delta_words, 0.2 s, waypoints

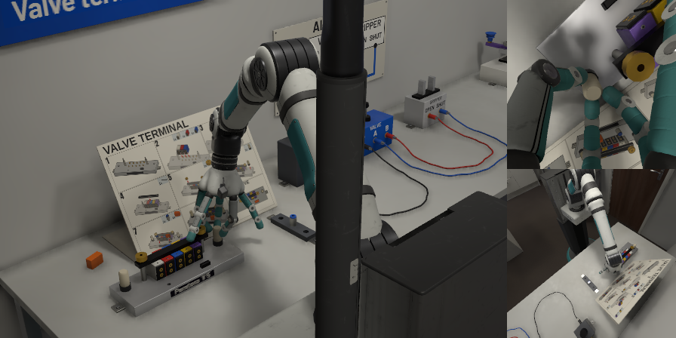R -114 866 1419, -14 97 -20, -62 7 78, 25, tips 0 -20 146, 98 -32 141, 12 16 147, -11 17 147, -101 -33 139. Base. Camera 935, -2 45 89, 100 3 0

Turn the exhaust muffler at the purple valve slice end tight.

R left 1 near 1 ccw 25 close 1t500501500i511497491m499499500r500499500l491497493 B500500500
